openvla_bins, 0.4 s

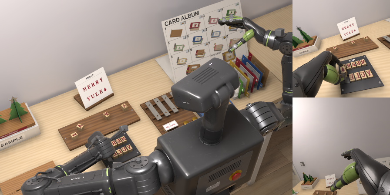R 288 -223 1681, -92 32 22, -25 -93 28, 96, tips 15 -12 123, 21 106 124, 4 106 125, -13 107 122, -28 104 102. L -157 195 1834, 23 46 86, 64 59 -49, 10, tips 15 -30 124, 15 -65 125, 6 -45 63, -10 -43 56, -22 -42 51. Base. Camera 2373, 2 -66 -75

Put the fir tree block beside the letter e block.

128 128 128 128 128 128 255 128 128 128 128 128 128 128 128 128 128 128 128 128 128 128 134 145 129 127 147 150 0 128 128 128 128 128 128 128 128 128 128 128 128 128 128 128 128 128 128
